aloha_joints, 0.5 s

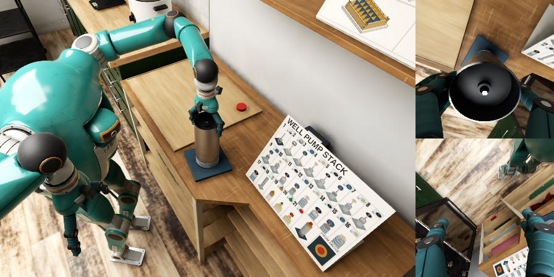R joints -14 104 61 126 -57 108 138, 254 -360 1135, 0 -1 -100, 0 100 -1, 126, tips 0 -75 146, 12 74 147, -12 74 147. L joints 107 47 -79 92 -78 88 35, 481 69 1016, 1 -1 -100, 84 -55 1, 91, tips 0 55 146, 12 -53 147, -12 -53 147. Torso joints 469. Base. Camera 558 -613 1730, -7 66 -75, 99 10 -1
[1.869, 0.818, -1.376, 1.613, -1.361, 1.529, 0.609, 0.72, 0.000, 0.055, 0.146, 0.012, -0.053, 0.147, -0.012, -0.053, 0.147, -0.239, 1.823, 1.061, 2.198, -0.989, 1.886, 2.415, 1.00, 0.000, -0.075, 0.146, 0.012, 0.074, 0.147, -0.012, 0.074, 0.147, 0.469, 0.000, 0.000, 0.000]

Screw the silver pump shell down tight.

[1.855, 0.815, -1.354, 1.610, -1.371, 1.544, 0.331, 0.57, 0.000, 0.028, 0.144, 0.012, -0.031, 0.146, -0.012, -0.032, 0.146, -0.239, 1.823, 1.062, 2.198, -0.988, 1.886, 2.415, 1.00, 0.000, -0.075, 0.146, 0.012, 0.074, 0.147, -0.012, 0.074, 0.147, 0.469, 0.000, 0.000, 0.000]
